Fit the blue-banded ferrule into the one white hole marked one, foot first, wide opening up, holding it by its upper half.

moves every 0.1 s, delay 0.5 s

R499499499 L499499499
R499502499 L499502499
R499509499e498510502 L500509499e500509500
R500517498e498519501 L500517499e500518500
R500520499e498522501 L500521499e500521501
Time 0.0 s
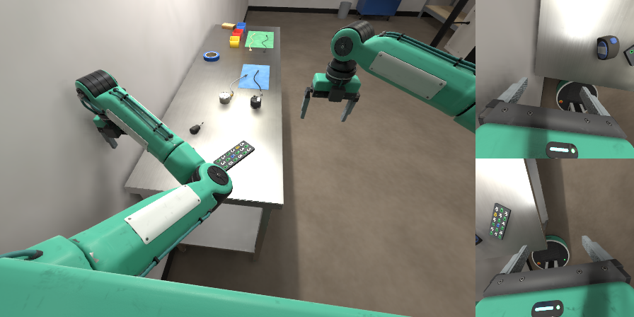C550 R563600376500600500599500488110e623556304 L411624366500600500599500488110e480606316

R499517500e498520502 L500518500e500520501
R499511499e498515502 L500511499e500513501
R499503498
hold
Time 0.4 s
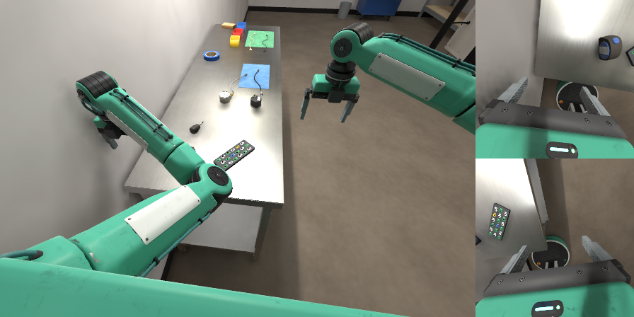C550 R563601376500600500599500488110e623555304 L411625367500600500599500488110e480605316

hold
hold
hold
R493501500500500500460
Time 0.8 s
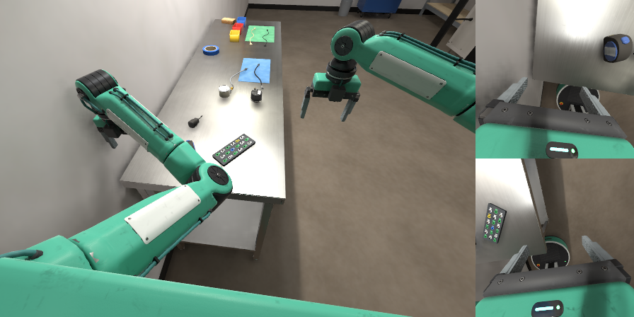C550 R563600376500600500599500488110e623556304 L411624366500600500599500488110e480606316

R486504502500500500460
R474508505500500500460 L499500499
R462511508500500500460
R454513510500500499460
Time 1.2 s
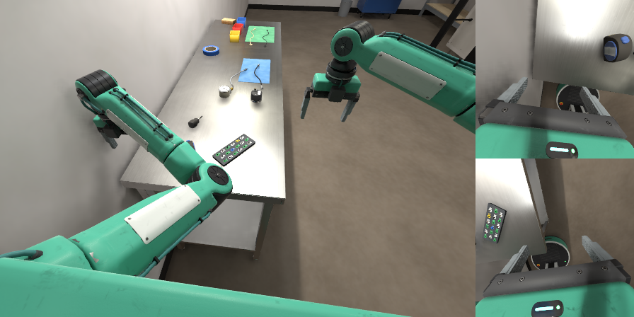C550 R563600376500600500599500488110e623557304 L411624366500600500599500488110e480606316

R452514510501500499472e461505522
R451515509501500500500e460505520
R452515509e459507518
R453516510e456508517
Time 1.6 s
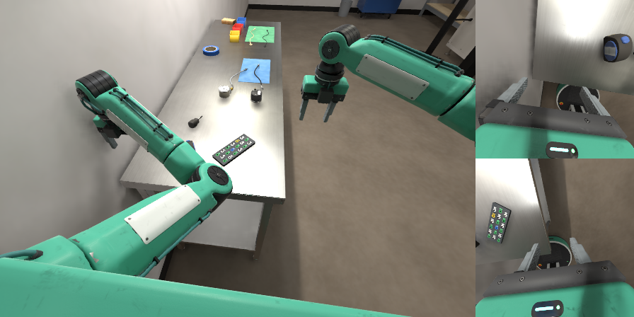C550 R552604379499600500599501488042e615559310 L411624367500600500599500488110e480606316

R452516511e453509515
R452517510e453508512
R453519509
R455521509
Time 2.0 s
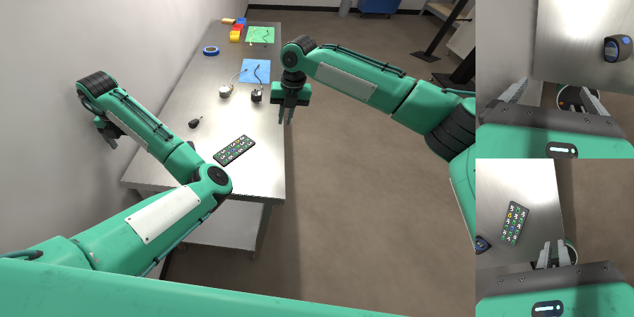C550 R534610383500600500599500488014e603561316 L411625366500600500599500488110e480606316

R457524508
R462530507
R469535506
R478535504
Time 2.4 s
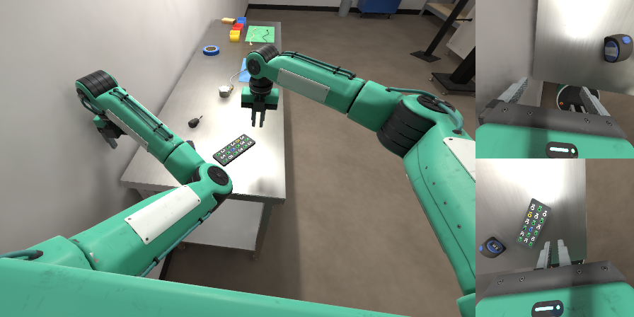C550 R513618388500600500599500488014e583563323 L412624366500600499599500488110e480606316

R486532502
R492524501
R496516501
R498509500500500500500
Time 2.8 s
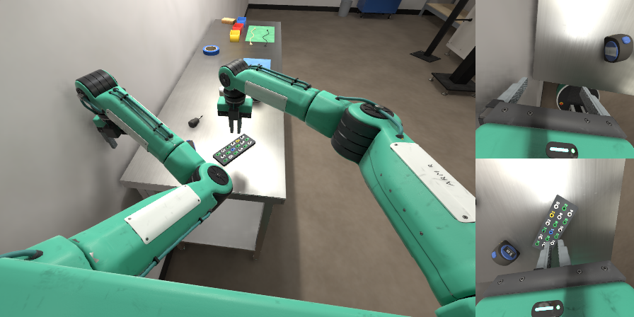C550 R495630392500600500599500488014e562569325 L412624366500600500599500488110e481606316

hold
R501500498
Re497497500
hold
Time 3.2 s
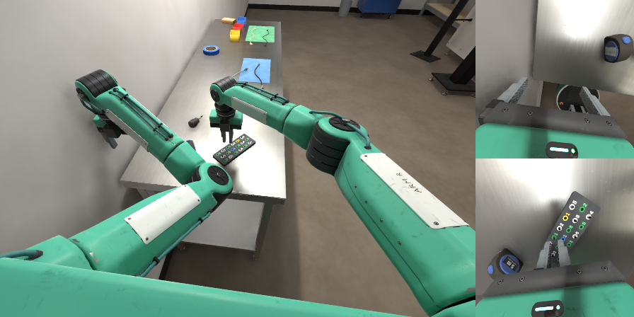C550 R488643394500600500599500488014e548576322 L412624366500600500599500488110e481606316

R501498499
L501499499
hold
hold
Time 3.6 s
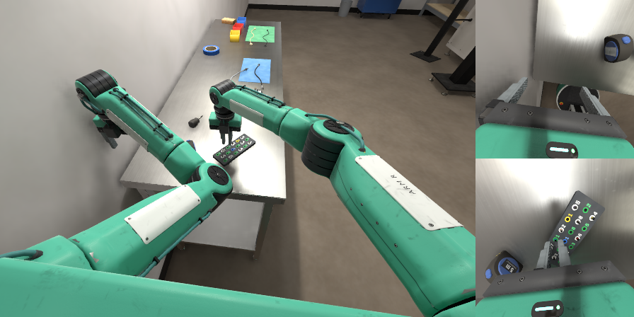C550 R488645393500600500599500488014e547577322 L412624366500600500599500488110e480606316

hold
R501498497
R502497497
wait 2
R501499498
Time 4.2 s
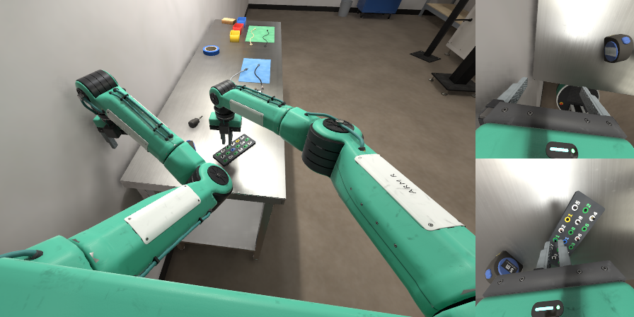C550 R488645394500600500599500488014e547576322 L412624366500600500599500488110e481606316

hold
R501500498
R501501498
R501503498
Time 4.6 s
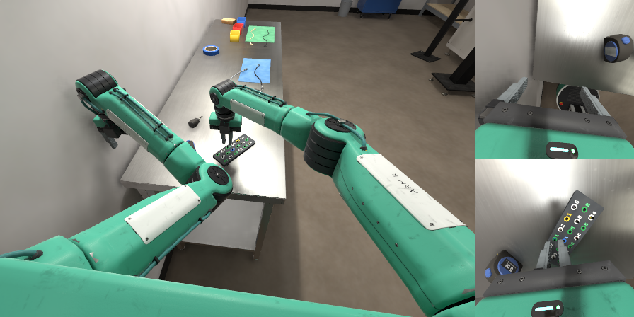C550 R488645393500600500599500488014e548576323 L412624366500600500599500488110e481606316

R501506498
R501508498
R501508499
R501507499
R501505498
R501503498
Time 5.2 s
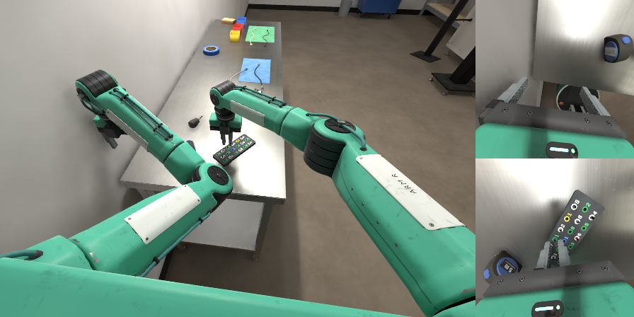C550 R488646393500600500599500488014e548577322 L412624366500600500599500488110e481606316

hold
hold
hold
R501499498
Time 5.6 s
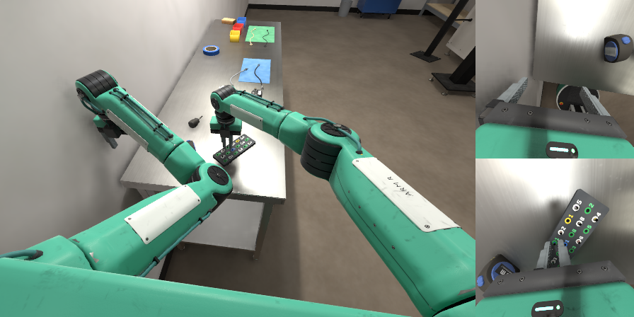C550 R488650393500600500599500488014e547579322 L412624366500600500599500488110e481606316

hold
hold
R501499498500500500486
hold
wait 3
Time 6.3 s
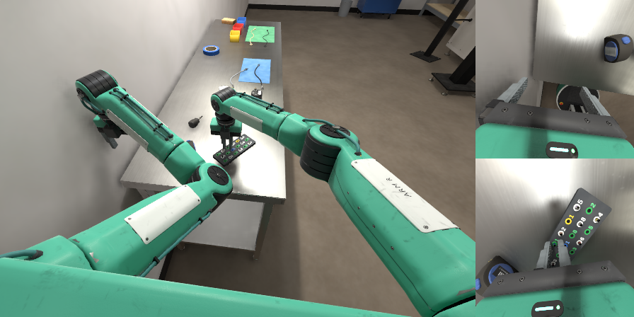C550 R488651393500600500599500488014e547579322 L412624366500600500599500488110e481606316

hold
R501497499
R501495499
R500493498
R501491498
R501491498
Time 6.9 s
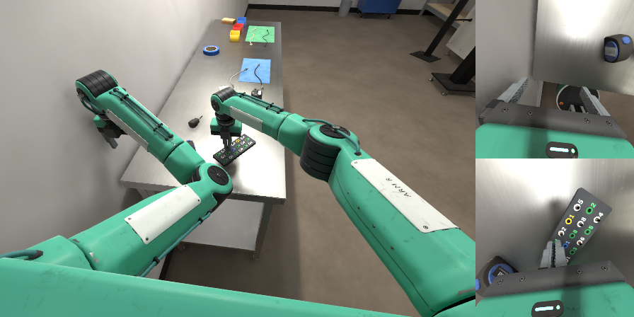C550 R488651393500600500599500488004e547579322 L412624366500600500599500488110e481606316

R502492497
R503494491
R505495484
R506497478
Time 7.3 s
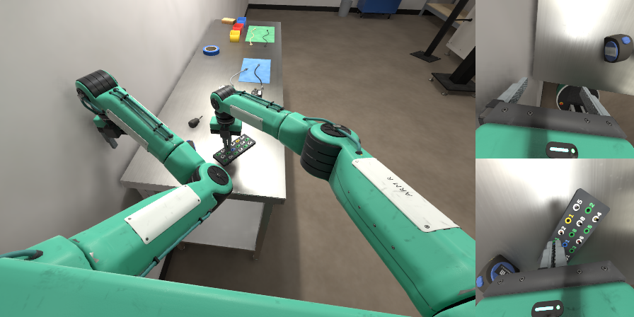C550 R488648393500600500599500488004e547578322 L412624366500600500599500488110e481606316

R506499477e524503500
R505500479e519501500
R504500484
R502503490
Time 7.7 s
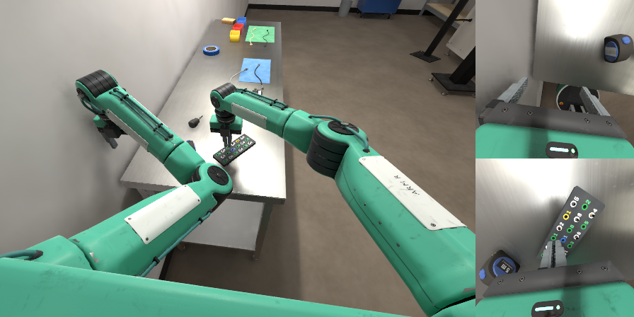C550 R489646391500600500599500488004e550578322 L412624366500600499599500488110e481606316

R501505495
R501503498
R501501499
hold
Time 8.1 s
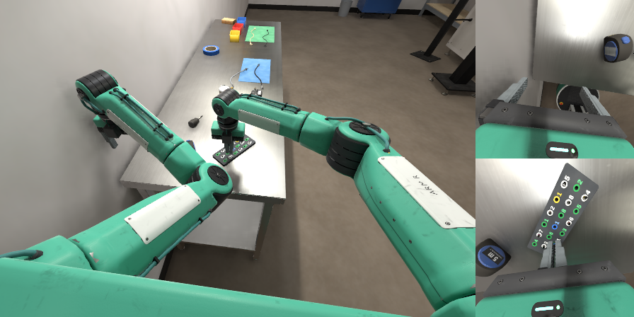C550 R491646381500600500599500488004e563579323 L412624367500600499599500488110e480606316

hold
hold
hold
hold
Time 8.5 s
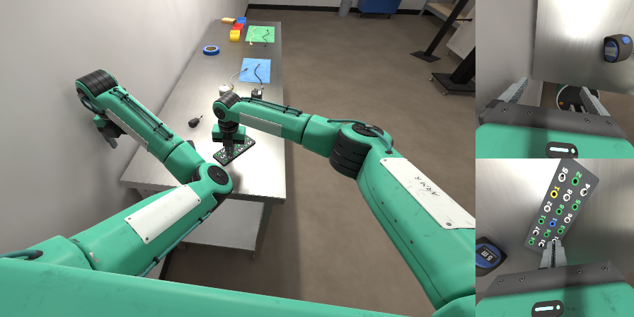C550 R491648380500600500599500488004e563580323 L412624367500600499599500488110e481606316

hold
hold
R500499499
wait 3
R500499499
R500500499
R500501499
hold
R500500499
R501500499
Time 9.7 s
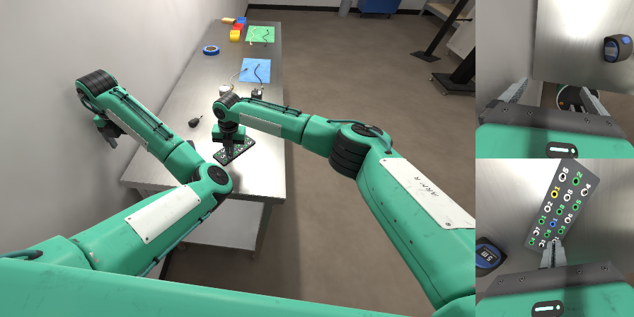C550 R491648381500600500599500488004e563580323 L412624367500600500599500488110e480606316

R501501499
hold
hold
R500499499
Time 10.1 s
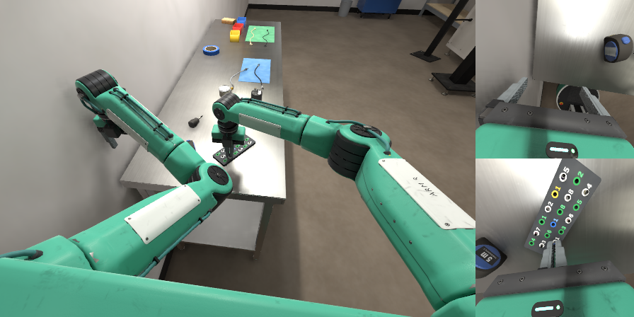C550 R491648381500600500599500488004e563580322 L412624367500600500599500488110e480606316

R500498499
R501497498
hold
hold
R501498499
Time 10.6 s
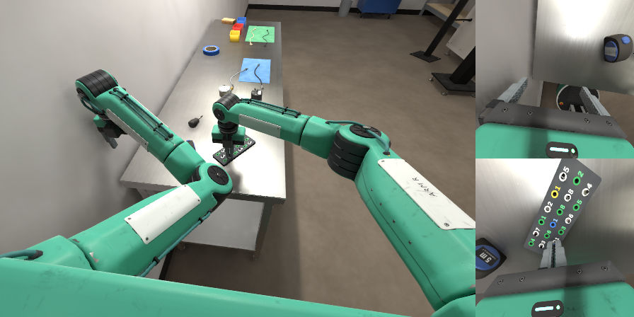C550 R491649381500600499599500488004e563580323 L412624367500600500599500488110e480606316

hold
hold
hold
hold
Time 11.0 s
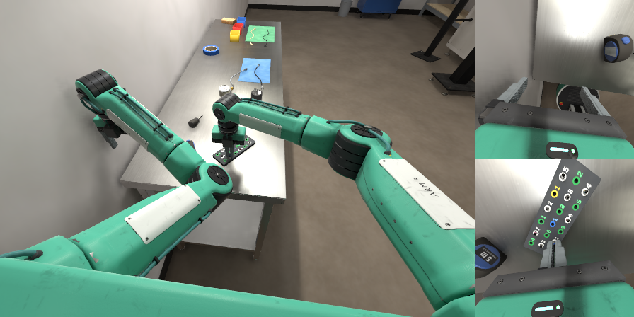C550 R491648381500600500599500488004e563580323 L412624367500600500599500488110e480606316

R500499499
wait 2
R500500499
R501501499
R501501499
hold
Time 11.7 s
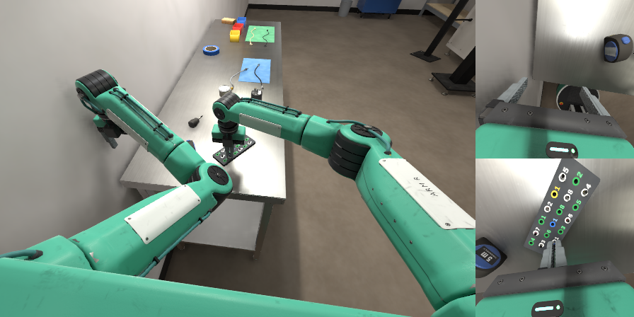C550 R491648381500600500599500488004e563580323 L412624367500600500599500488110e480606316

R500500498
hold
R501499499
hold
hold
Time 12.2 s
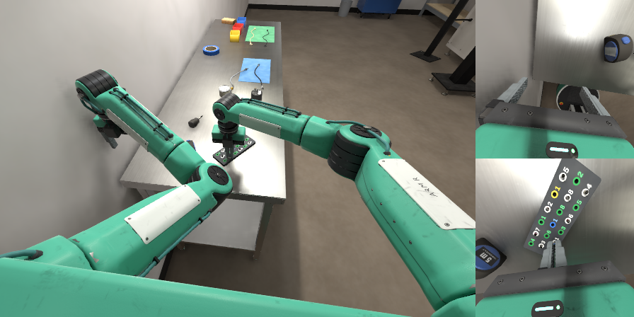C550 R491649381500600500599500488004e563580322 L412624367500600500599500488110e480606316

hold
R501501499
R501502499
R500502499
R500502499
hold
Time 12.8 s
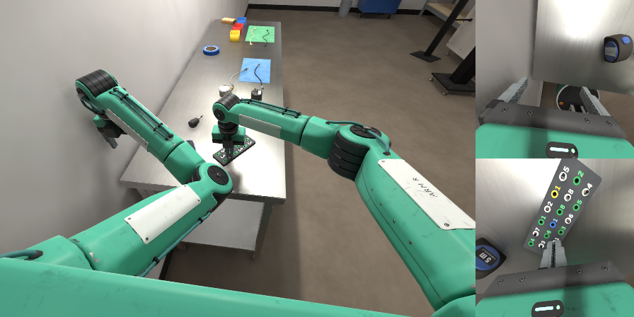C550 R491649381500600500599500488004e563580322 L412624367500600500599500488110e480606316

hold
hold
R501499498500500500510
hold
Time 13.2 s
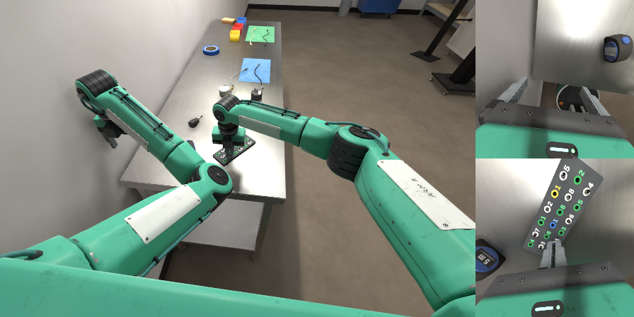C550 R491650381500600500599500488004e562581322 L412624367500600500599500488110e480606316

hold
hold
R500497499
R500494499
R501489499
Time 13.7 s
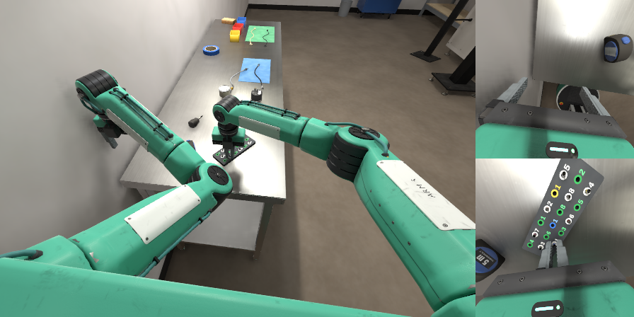C550 R491651381500600499599500488015e562581322 L412624367500600500599500488110e480606316

R501482499
R500475499
R500470499e503485502
R501470499e502484503
R501472499e502484502
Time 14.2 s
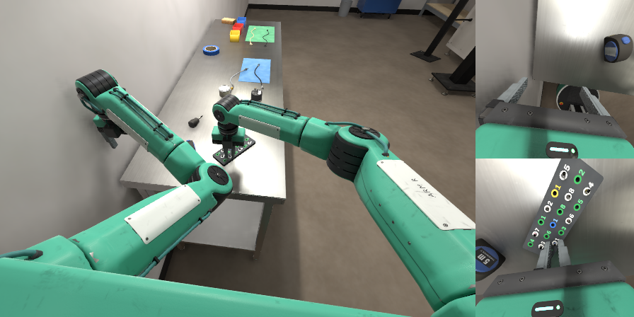C550 R491650381500600499599500488014e562581322 L412624367500600500599500488110e480606316

R501479499
R501488499
R500494498
hold
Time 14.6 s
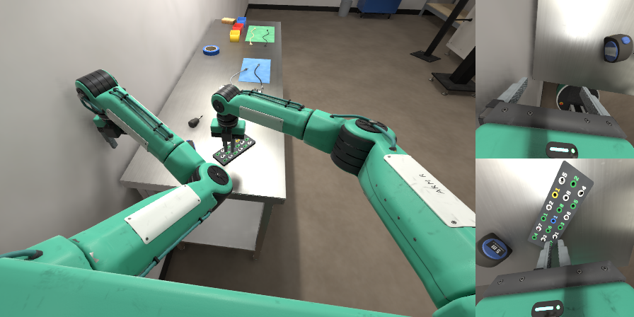C550 R491638381500600500599500488014e565574324 L412624367500600500599500488110e480606316

hold
hold
hold
hold
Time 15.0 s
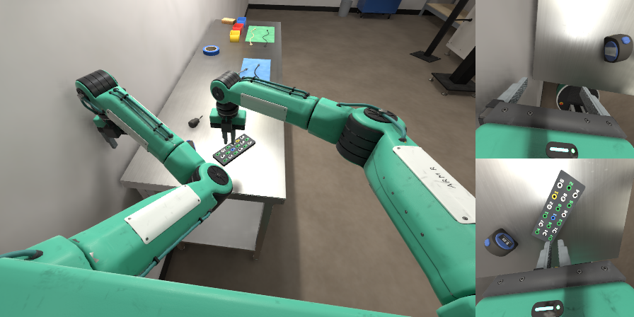C550 R491631381500600500599500488014e565571324 L412624367500600500599500488110e480606316

hold
hold
hold
R501499499
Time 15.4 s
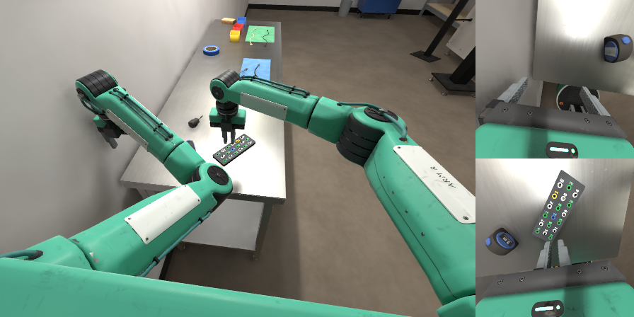C550 R491631381500600499599500488014e565571324 L412624367500600500599500488110e480606316

hold
hold
hold
hold
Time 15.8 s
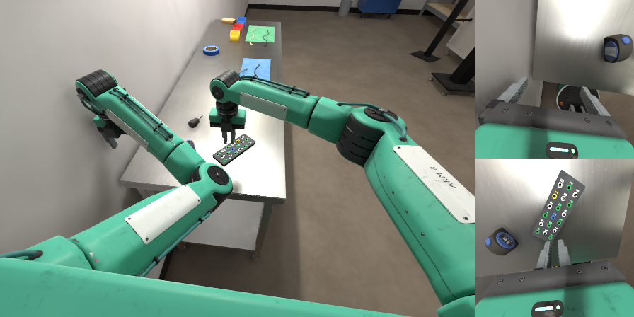C550 R491631381500600499599500488014e565571324 L412624367500600500599500488110e480606316

done
